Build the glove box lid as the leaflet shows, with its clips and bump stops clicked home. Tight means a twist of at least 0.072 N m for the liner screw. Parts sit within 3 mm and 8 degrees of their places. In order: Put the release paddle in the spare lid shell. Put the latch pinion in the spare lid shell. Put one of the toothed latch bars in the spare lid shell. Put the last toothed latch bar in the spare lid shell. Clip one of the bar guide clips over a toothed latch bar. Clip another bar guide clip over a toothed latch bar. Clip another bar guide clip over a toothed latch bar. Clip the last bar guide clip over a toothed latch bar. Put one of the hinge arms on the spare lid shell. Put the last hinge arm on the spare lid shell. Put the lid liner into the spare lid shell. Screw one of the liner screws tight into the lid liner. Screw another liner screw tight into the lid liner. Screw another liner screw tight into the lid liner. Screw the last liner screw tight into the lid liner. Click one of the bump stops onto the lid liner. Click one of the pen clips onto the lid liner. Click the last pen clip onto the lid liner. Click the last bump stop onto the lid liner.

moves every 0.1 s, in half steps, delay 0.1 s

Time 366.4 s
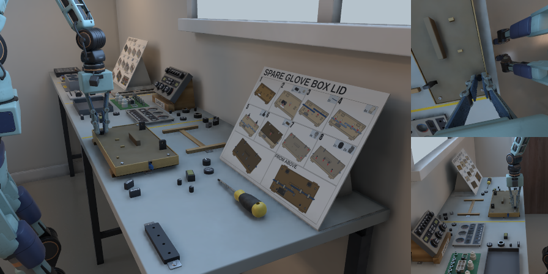C520 R413590532500600500415500447014e366446542

R502500500500452500500
R500500500500500500500
hold
hold
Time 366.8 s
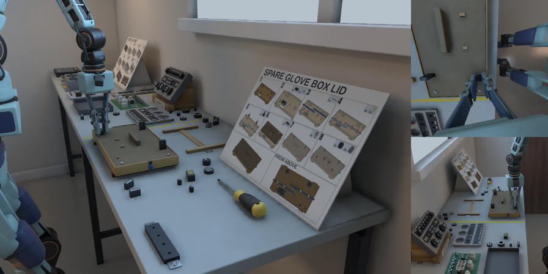C520 R413590532500600500420500440015e367446541

hold
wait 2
R500506500
R500510500
R500516500
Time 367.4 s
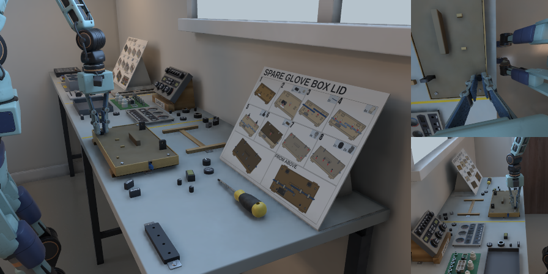C520 R413590532500600500420500440015e367446541

R500520500
hold
R500518500
R500512500
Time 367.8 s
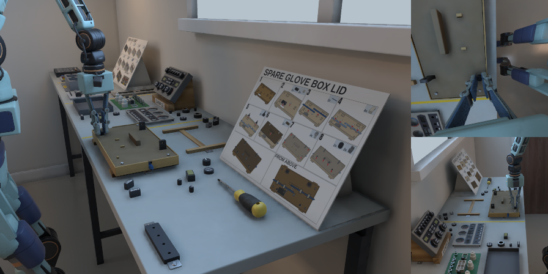C520 R413591532500600500420500440015e368446541

R500508500
R500504500
R500500500
hold
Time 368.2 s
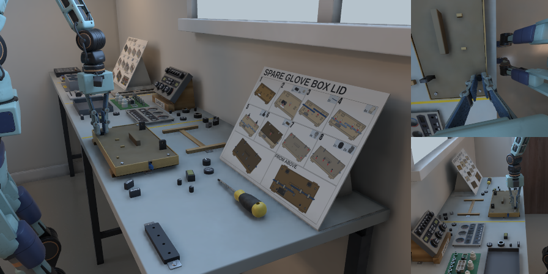C520 R413591532500600500420500440015e367446541

hold
R500498500
R500496500
hold
hold
